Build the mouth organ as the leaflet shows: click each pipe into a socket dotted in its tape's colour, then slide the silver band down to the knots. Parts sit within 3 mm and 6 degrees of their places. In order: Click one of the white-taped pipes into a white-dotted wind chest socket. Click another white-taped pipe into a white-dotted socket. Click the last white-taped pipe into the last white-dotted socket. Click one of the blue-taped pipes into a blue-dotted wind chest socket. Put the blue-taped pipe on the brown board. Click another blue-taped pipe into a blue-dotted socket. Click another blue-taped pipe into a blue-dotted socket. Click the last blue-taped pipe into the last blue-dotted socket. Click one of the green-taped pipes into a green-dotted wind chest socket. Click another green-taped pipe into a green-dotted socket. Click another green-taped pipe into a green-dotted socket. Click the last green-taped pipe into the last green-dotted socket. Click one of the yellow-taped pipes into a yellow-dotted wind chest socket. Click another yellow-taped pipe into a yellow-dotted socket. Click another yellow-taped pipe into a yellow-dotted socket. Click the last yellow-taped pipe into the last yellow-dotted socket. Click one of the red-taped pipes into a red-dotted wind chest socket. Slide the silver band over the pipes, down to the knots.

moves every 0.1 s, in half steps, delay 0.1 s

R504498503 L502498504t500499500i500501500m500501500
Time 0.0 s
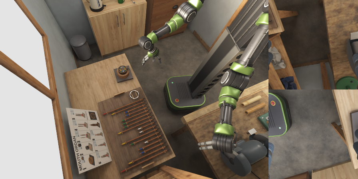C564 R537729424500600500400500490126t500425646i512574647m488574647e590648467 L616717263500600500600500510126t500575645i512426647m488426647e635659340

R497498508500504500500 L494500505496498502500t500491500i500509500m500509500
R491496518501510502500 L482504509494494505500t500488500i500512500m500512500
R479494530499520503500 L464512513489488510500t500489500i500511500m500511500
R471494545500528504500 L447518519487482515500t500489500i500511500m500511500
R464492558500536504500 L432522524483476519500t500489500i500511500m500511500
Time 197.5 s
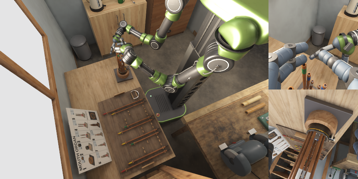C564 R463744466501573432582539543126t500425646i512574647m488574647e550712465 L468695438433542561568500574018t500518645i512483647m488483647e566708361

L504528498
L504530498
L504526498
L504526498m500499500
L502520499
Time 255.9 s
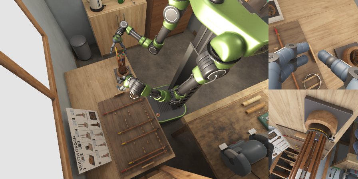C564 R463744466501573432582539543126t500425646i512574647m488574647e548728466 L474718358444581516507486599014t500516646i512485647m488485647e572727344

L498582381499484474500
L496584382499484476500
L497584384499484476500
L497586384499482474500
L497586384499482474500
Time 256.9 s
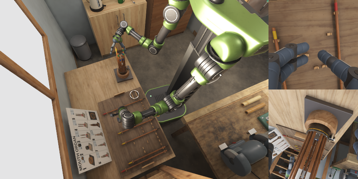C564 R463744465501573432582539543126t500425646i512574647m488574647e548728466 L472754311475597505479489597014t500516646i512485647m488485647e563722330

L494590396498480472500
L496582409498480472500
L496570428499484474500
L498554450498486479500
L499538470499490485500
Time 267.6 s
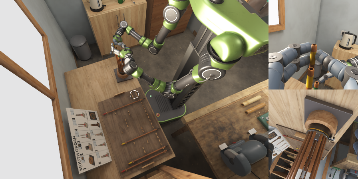C564 R463745466501573432582539543126t500425646i512574647m488574647e548728466 L465685430426501567567497574004t500511645i512490647m488490646e567725357

hold
hold
hold
L504510500
L504520500498500501500
L508528503
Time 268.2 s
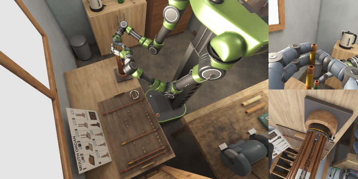C564 R463745466501573432582539543126t500425646i512574647m488574647e548728466 L465687430426501567567497574004t500511645i512490647m488490646e568726357

L508528503497500504500
L508522503
L505514502
L504508500
hold
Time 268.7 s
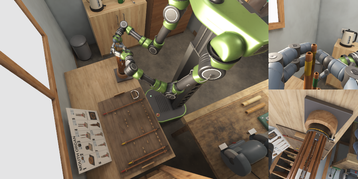C564 R463745466501573432582539543126t500425646i512574647m488574647e548728466 L465691431426501567567499574004t500511645i512490647m488490646e570726357

hold
Lt500490496i500510496
Lt500488495i500511495m500510496
Lt500487494i500512494m500511495
Lt500493498i500506498m500506498
L502498499t500501500i500500501m500500501
Lt500502500i500498500m500498500
L504496498t500503500i500497500m500497500
L502486499495500494500t500503499i500496499m500496499
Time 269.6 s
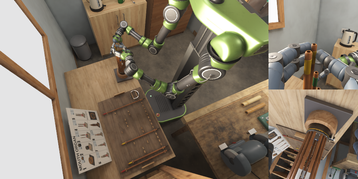C564 R463745466501573432582539543126t500425646i512574647m488574647e548728466 L465691431426501567567499574007t500513646i512489647m488488647e570726357

L503466501484500481500t500504500i500495500m500495500
L499446503473500473500t500504500
L499436503468500467500m500498500
L500440504466500463500
L505450511466498461500
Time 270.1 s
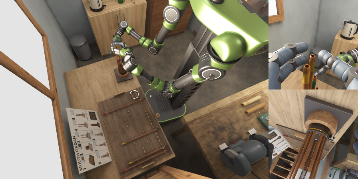C564 R463744466501573432582539543126t500425646i512574647m488574647e548728466 L465685431427518567568500574017t500517645i512483647m488483647e562723359

L511464514471498467500
L518478518
L519494515491500491500
L513504509
L508514503
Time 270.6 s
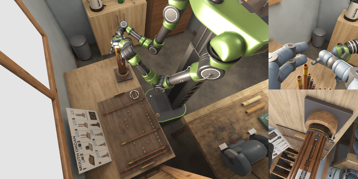C564 R463745466501573432582539543126t500425646i512574647m488574647e548728466 L467680435433543561567500574018t500518645i512483647m488483646e551717366

L504524500
L504530498
L504528498
L504526498
L500526500m500497502
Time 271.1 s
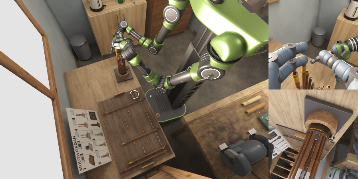C564 R463744466501573432582539543126t500425646i512574647m488574647e548728466 L468683435432541561567501574017t500518645i512483647m488485645e553718365

L499512498
L499490498m500496502
L499478498
L500478500m500496502
hold
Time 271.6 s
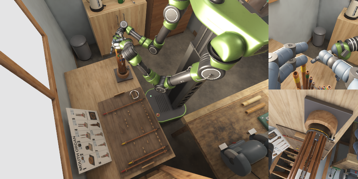C564 R462745466501573432582539543126t500425646i512574647m488574647e548728466 L467681435433543561567500574018t500518645i512483647m488482647e551717366

Lm500501500
hold
hold
L509492487500498500500i500501499m500502499
L515488471497496499500t500496499i500504499m500504499
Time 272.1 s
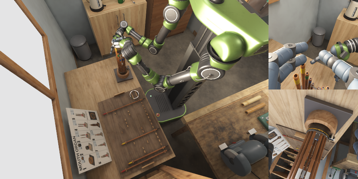C564 R463744466501573432582539543126t500425646i512574647m488574647e548728466 L468680435433543561567500574018t500518645i512483647m488483647e551717366

L523492447495492498500t500498500i500501500m500502500
L527500422492488497500t500496499i500504499m500504499
L528516397490482498500t500501500i500499500m500499500
L527528378489478496500m500499500
L525542368489476496500t500502501
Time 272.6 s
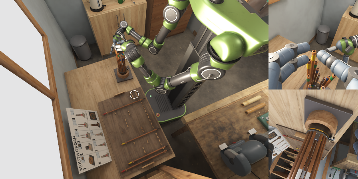C564 R463744466501573432582539543126t500425646i512574647m488574647e548728466 L471680424430546555563502578012t500515645i512486646m488486646e553719362

L521548365491476495500
L519554364491476495500
L517556365492476493500
L517560365494476492500
L515562366494476492500
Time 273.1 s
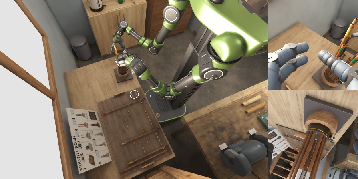C564 R463745466501573432582539543126t500425646i512574647m488574647e548728466 L474691394423551539548506588015t500517646i512484646m488485646e567726351

L513564367496476491500
L513564367497476490500
L511566368498476487500
L511568368497476486500
L510570370499476485500
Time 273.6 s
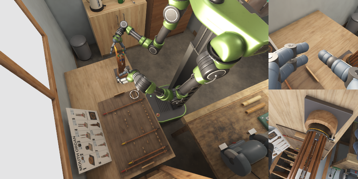C564 R463744466501573432582539543126t500425646i512574647m488574647e548728466 L476704367422558525533505594015t500517646i512484646m488485646e578729345

L510570370501474484500
L509570371502474481500
L509572371501476479500
L507574372502476477500
L507574372504476476500
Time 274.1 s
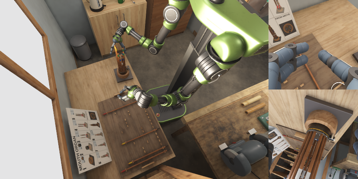C564 R463744466501573432582539543126t500425646i512574647m488574647e548728466 L477717343426566514519501598015t500517646i512484646m488485646e582729343

L508574374505476473500
L506574375505476473500
L505576378506476471500
L505578378505476469500
L505578378506476466500
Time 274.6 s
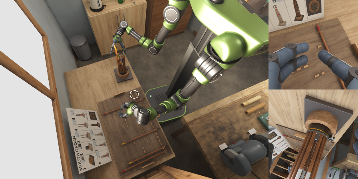C564 R463744465501573432582539543126t500425646i512574647m488574647e548728466 L478735315439579505501495600015t500517646i512484646m488485646e577728336

L504578380505476464500
L504580385507476463500
L503580387506476462500
L503582392505476460500
L501582397507476459500
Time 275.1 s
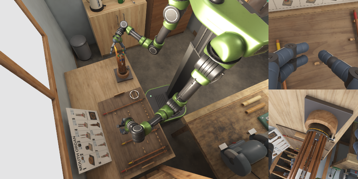C564 R463744465501573432582539543126t500425646i512574647m488574647e548728466 L479752290461592501483492598015t500517646i512484646m488485646e567723324

L500582404506478457500
L500582413505478460500
L502574430504482462500
L502564450504484467500
L501548470503488474500
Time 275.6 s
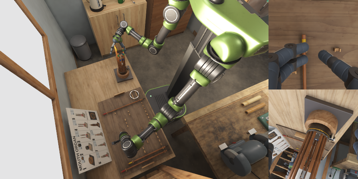C564 R463744465501573432582539543126t500425646i512574647m488574647e548728466 L479769272488599501467495594015t500517646i512484646m488485646e555712312

L501536484499490480500
L502522495499494489500
hold
hold
hold
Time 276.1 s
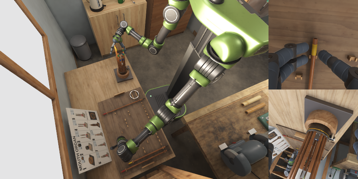C564 R463744465501573432582539543126t500425646i512574647m488574647e548728466 L479775270499600502462498592015t500517646i512484646m488485646e551709309

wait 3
L501498502
hold
hold
L498508505
L496516506
L498522505
L499520503
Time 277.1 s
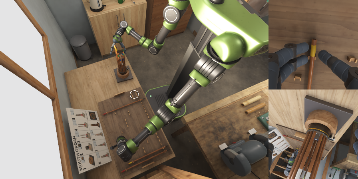C564 R463744465501573432582539543126t500425646i512574647m488574647e548728466 L478777270499600502462498592015t500517646i512484646m488485646e551708309

L501518502
L501516502500500500500
L503514501
L503510501
hold
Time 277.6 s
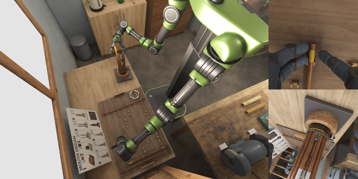C564 R463744465501573432582539543126t500425646i512574647m488574647e548728466 L478781271499600502462498592015t500517646i512484646m488485646e550708308

hold
hold
hold
L503500501t500495500i500504500m500504500
hold
Lt500495500m500505500
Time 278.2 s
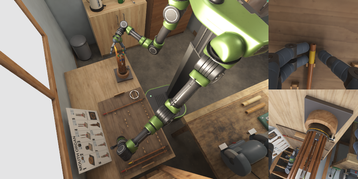C564 R463744465501573432582539543126t500425646i512574647m488574647e548728466 L478781270499600502462498592010t500514646i512487646m488487647e550708308

Lt500495500i500504500m500502500
L501492502t500495500i500499500m500499500
L501482502t500497499i500501500m500503499
L501468502t500493496i500506497m500508497
L503460501t500489494i500512496m500513495
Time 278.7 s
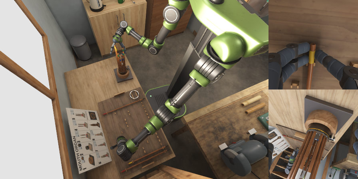C564 R463744465501573432582539543126t500425646i512574647m488574647e548728466 L478779271499600502462498592006t500510645i512487647m488487647e550708309

L503466501t500491495i500509496m500510496
Lt500491496i500508497
hold
hold
hold
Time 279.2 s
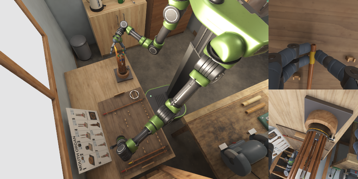C564 R463744465501573432582539543126t500425646i512574647m488574647e548728466 L478775271499600502462498592004t500510645i512489646m488488646e551709309

L502484504496502500500
L500468509487504502500
L498440523480506505500
L496416542477506511500
L493400563477508516500
L492396580479508517500t500490496i500509497m500510496
